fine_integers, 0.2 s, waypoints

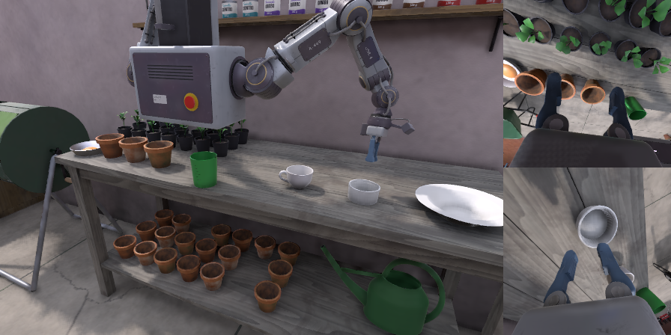R 201 -514 923, -25 3 -97, -96 13 25, 30. L 260 321 1073, 0 0 -100, 0 -100 0, 72. Base. Camera -698 -571 1223, 82 43 -38, 46 -89 0
20127,-51444,92331,19432,-22318,-2776,3000,26028,32130,107341,31410,0,0,7200,0,0,0

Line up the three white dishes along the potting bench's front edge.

20111,-51454,93105,19402,-22293,-2872,3000,26023,32130,107355,31416,-7,0,7200,-9,-4,-2
